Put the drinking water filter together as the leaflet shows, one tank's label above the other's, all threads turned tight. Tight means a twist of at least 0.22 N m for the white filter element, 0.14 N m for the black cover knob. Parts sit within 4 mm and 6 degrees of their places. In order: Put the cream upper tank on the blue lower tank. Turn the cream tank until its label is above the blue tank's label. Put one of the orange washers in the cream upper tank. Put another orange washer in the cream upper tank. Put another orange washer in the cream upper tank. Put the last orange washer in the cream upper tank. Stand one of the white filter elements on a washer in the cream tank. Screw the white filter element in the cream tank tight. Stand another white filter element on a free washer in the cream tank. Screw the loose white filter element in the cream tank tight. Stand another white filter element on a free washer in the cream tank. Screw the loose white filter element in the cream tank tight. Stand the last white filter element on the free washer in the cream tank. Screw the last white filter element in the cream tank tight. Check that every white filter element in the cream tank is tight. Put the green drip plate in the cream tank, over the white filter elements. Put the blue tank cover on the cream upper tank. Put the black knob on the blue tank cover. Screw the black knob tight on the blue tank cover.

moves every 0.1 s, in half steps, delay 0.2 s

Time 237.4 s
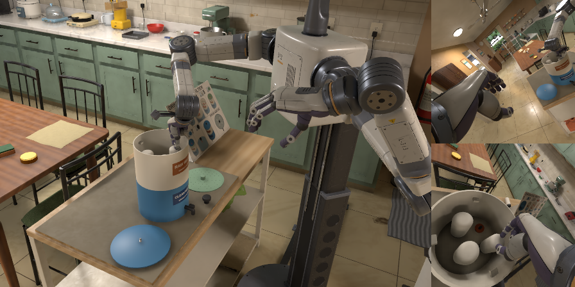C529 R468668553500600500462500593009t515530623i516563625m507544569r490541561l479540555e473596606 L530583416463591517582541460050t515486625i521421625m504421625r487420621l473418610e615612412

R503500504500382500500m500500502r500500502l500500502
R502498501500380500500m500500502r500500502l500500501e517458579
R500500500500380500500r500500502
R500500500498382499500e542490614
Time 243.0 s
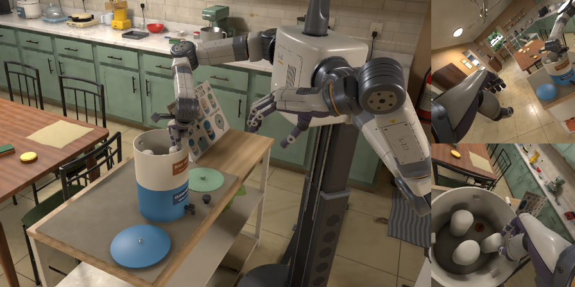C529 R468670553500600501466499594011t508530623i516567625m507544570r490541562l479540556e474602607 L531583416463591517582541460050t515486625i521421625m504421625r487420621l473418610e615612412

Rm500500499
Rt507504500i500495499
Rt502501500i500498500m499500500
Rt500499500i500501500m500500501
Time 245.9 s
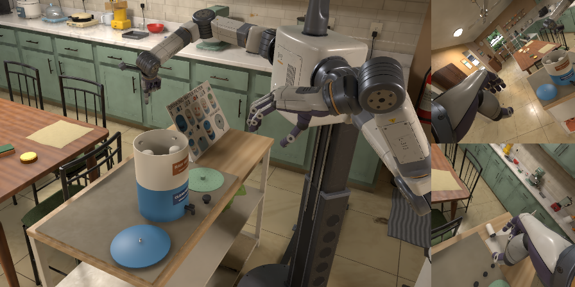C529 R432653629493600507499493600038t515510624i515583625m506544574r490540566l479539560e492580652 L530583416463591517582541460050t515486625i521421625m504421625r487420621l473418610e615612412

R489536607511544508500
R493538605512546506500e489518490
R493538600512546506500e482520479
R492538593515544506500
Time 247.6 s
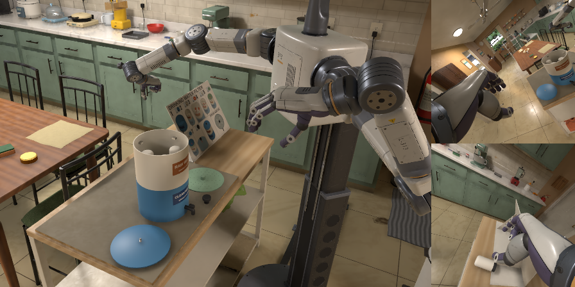C529 R427669677498595530562478575038t515510624i515583625m506544574r490540566l479539560e487594644 L530583416463591517582541460050t515486625i521421625m504421625r487420621l473418610e615612412

R510498514 B504504502
R512500520500502500500 B505505503
R515500524 B506506503
R514500525 B507507503
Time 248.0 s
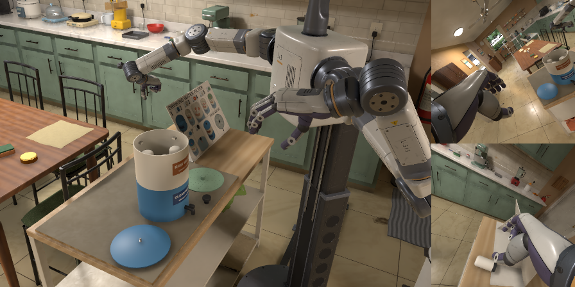C529 R427669676497595530562478575038t515510624i515583625m506544574r490540566l479539560e487593644 L530583414463591517582541461050t515486625i521421625m504421625r487420621l473418610e615612411

R517500527500502500500 B507507504
R520500531 B508508505
R521500533500502500500 B509508505
R522500536 B509509505
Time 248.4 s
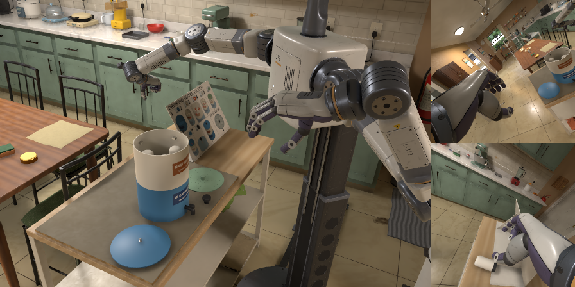C529 R427669676497595530562478575038t515510624i515583625m506544574r490540566l479539560e486593643 L530583410463591517583541462050t515486625i521421625m504421625r487420621l473418610e614612407

R522502536500502500500 B509510505
R526500541e518492523 B511510505
R528498542500504500500e520490522 B512510506
R527500543e520490522 B511511506
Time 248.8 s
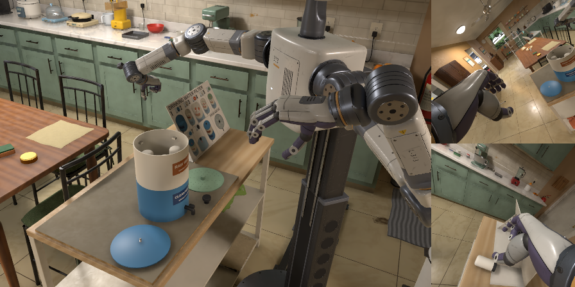C529 R427669676497595530562478575038t515510624i515583625m506544574r490540566l479539560e486592640 L529583403462591516583541463050t515486625i521421625m504421625r487420621l473418610e614612401

R527500543e519496524 B511511506
R531498545500502500500 B512510506
R531500545500504500500 B513511506
R530502547 B513512507
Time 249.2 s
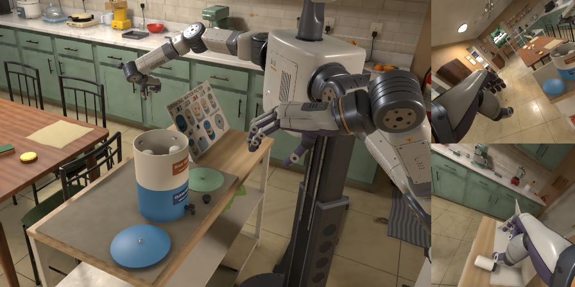C529 R427669676497595530562478575038t515510624i515583625m506544574r490540566l479539560e485591638 L529583397462591516584541465050t515486625i521421625m504421625r487420621l473418610e613612397

R528500546502502501500 B512512507
R531498545502504501500 B512511506
R533498544 B513510506
R531500548 B513511507
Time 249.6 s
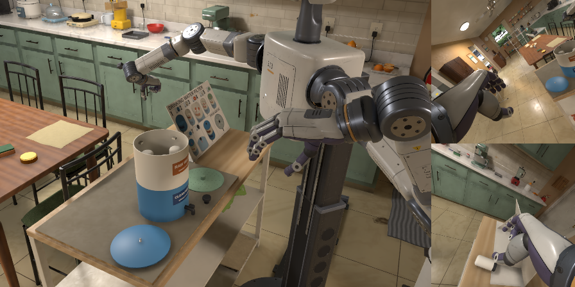C529 R427669676497595530562478575038t515510624i515583625m506544574r490540566l479539560e485590634 L528583389462591515585541466050t515486625i521421625m504421625r487420621l473418610e613612391

R530502547498502499500 B513511507
R530500543500504500500 B513511506
R530500543 B512511506
R529498540500502500500 B512510506
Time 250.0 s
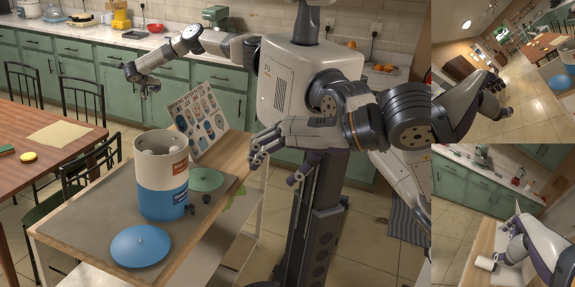C529 R427669676497595530562478575038t515510624i515583625m506544574r490540566l479539560e484590629 L527583381461591514585541468050t515486625i521421625m504421625r487420621l473418610e612612384

R530498543500502500500 B512509506
R528502542500502500500 B511509505
R525502538500502500500 B510509505
R524500535500502500500 B510508505
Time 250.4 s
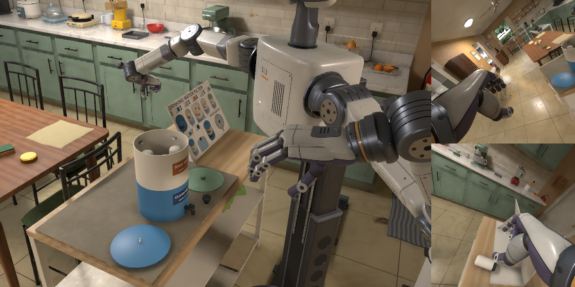C529 R427669676497595530562478575038t515510624i515583625m506544574r490540566l479539560e483590626 L527583375461591513586541470050t515486625i521421625m504421625r487420621l473418610e611612380

R523498530500502500500 B509507505
R521500529500502500500 B508507504
R519500528500502500500 B508506504
R518500525 B508505503
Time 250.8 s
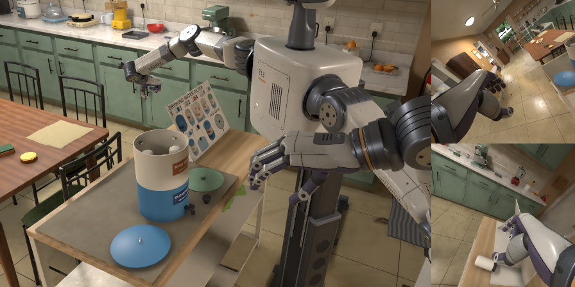C529 R427669676497595530562478575038t515510624i515583625m506544574r490540566l479539560e483590622 L526583369461591513586541471050t515486625i521421625m504421625r487420621l473418610e611612376

R514502521500502500500 B506505503
R511502517 B505504502
R510498514 B504503502
R509500514 B503503502
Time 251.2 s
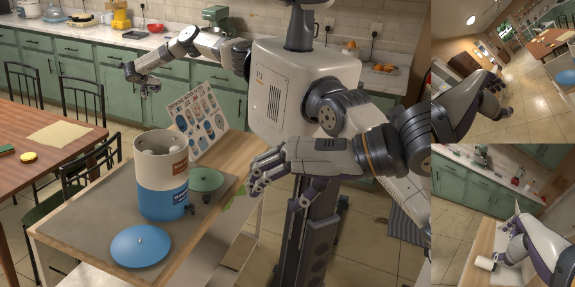C529 R427669676497595530562478575038t515510624i515583625m506544574r490540566l479539560e482590619 L526583365461591512587541472050t515486625i521421625m504421625r487420621l473418610e610612372

R507500508 B503502502
R506500505
hold
hold
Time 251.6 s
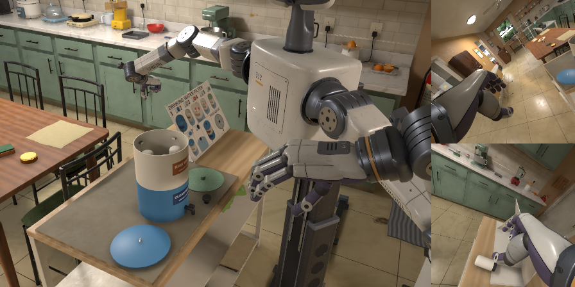C529 R427669676497595530562478575038t515510624i515583625m506544574r490540566l479539560e481590617 L526583363461591512587541472050t515486625i521421625m504421625r487420621l473418610e610612371

hold
hold
R500500500
hold
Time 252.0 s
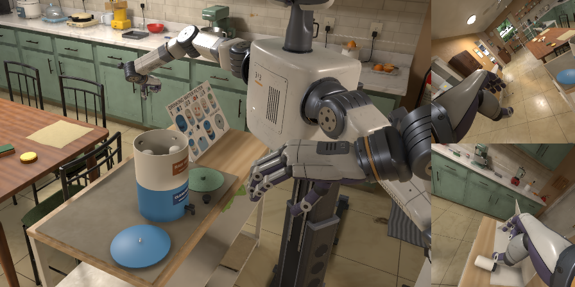C529 R427669676497595530562478575038t515510624i515583625m506544574r490540566l479539560e481590617 L526583363461591512587541472050t515486625i521421625m504421625r487420621l473418610e610612371

hold
hold
hold
R500502500 L500502500
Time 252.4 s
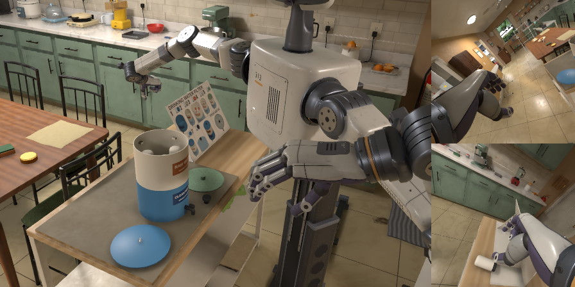C529 R427669676497595530562478575038t515510624i515583625m506544574r490540566l479539560e481590617 L526583363461591512587541472050t515486625i521421625m504421625r487420621l473418610e610612371

R500510500e500510500 L500510500e500510500
R500524500e502524501 L500524500e500524500
R500536500e502538501 L500536500e500536500
R500546500e498542499 L500546500e499546502
R500552500e493544496 L500552500e501550503
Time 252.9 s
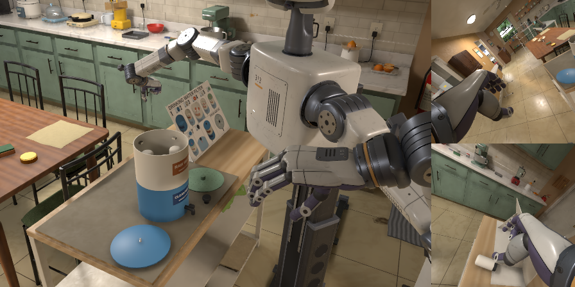C529 R427672676497595530562478575038t515510624i515583625m506544574r490540566l479539560e481592617 L526586363461591512587541472050t515486625i521421625m504421625r487420621l473418610e610614371

R498554499e493548496 L500554500e501554503
R498548499e500548500 L500550500e500548500
R500548500e502548501 L500548500e500548500
R500546500e502546501 L500546500e500546500
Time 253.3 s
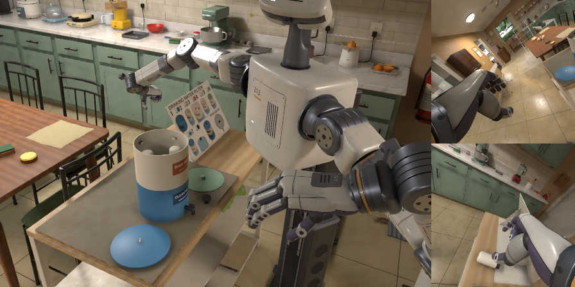C529 R427683676497595530562478575038t515510624i515583625m506544574r490540566l479539560e480601616 L526597363461591512587541472050t515486625i521421625m504421625r487420621l473418610e610624371

R500546500e500546500 L500544500e500546500
R500544500e500546500 L500544500e500546500
R500544500e500544500 L500544500e500544500
R500544500e500544500 L500544500e500544500
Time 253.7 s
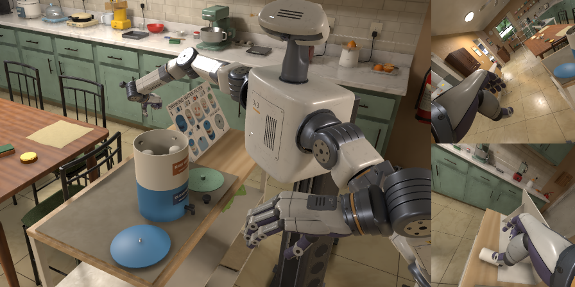C529 R427694676497595530562478575038t515510624i515583625m506544574r490540566l479539560e480613616 L526607363461591512587541472050t515486625i521421625m504421625r487420621l473418610e610636371

R500544500e500544500 L500544500e500544500
R500542500e502544501 L500542500e500542500
R500540500e500542500 L500540500e500540500
R500540500e500540500 L500540500e500540500
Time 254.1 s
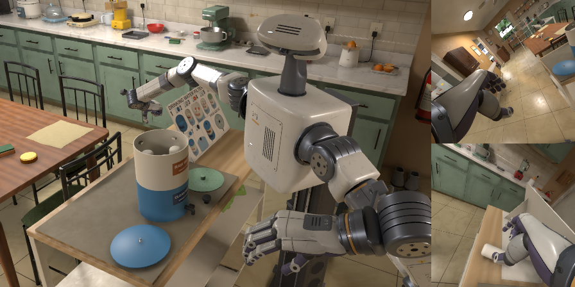C529 R427702676497595530562478575038t515510624i515583625m506544574r490540566l479539560e480620616 L526615363461591512587541472050t515486625i521421625m504421625r487420621l473418610e610643372

R500540500e500540500 L500540500e500540500
R500538500e502538501 L500538500e501538498
R500534500e505540503 L500534500e500534496
R500524500e506534505 L500524500e500526496
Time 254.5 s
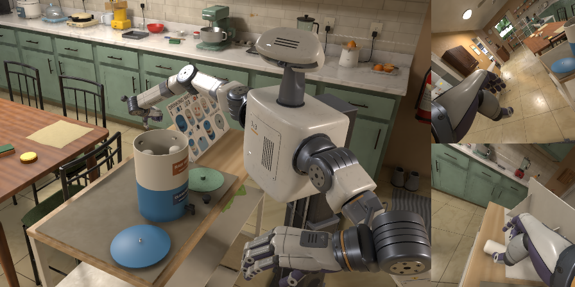C529 R427710676497595530562478575038t515510624i515583625m506544574r490540566l479539560e480628616 L526623363461591512587541472050t515486625i521421625m504421625r487420621l473418610e610651372

R500512500e505518503 L500512500
R502504501
hold
hold
